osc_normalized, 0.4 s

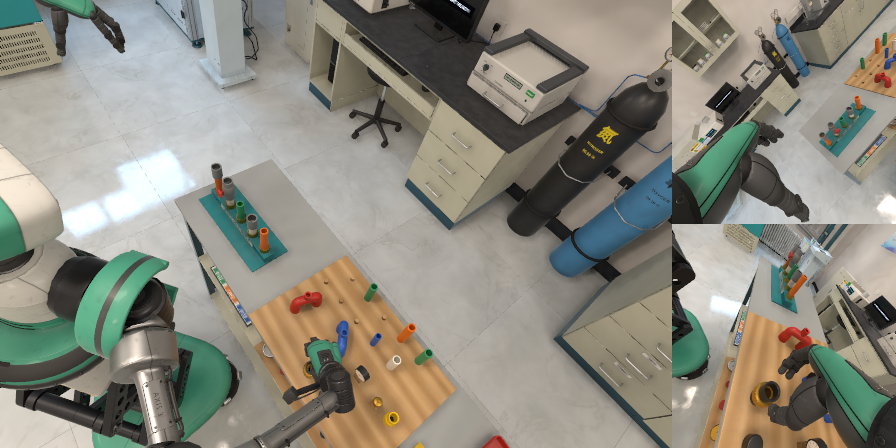R 103 -563 105, 0 1 -100, 87 50 0, 45, tips 15 17 124, 24 77 126, 6 77 125, -10 40 66, -21 39 60. L 480 133 565, 0 0 -100, -62 78 0, 96, tips 15 12 123, 21 -106 124, 4 -106 125, -13 -107 122, -28 -104 102. Base. Camera -155 -541 1111, 57 4 -82, 27 -95 15

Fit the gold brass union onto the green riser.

[0.005, 0.004, -0.147, -0.010, -0.016, -0.001, 0.30, 0.000, 0.034, 0.000, 0.001, -0.049, 0.000, 0.000, -0.042, 0.000, 0.000, 0.000, 0.000, 0.000, 0.000, 0.000, 0.000, 0.000, 0.000, 0.000, 0.000, 0.000, -1.00, 0.000, 0.000, 0.000, 0.000, 0.000, 0.000, 0.000, 0.000, 0.000, 0.000, 0.000, 0.000, 0.000, 0.000, 0.000, 0.000, 0.000, 0.000]
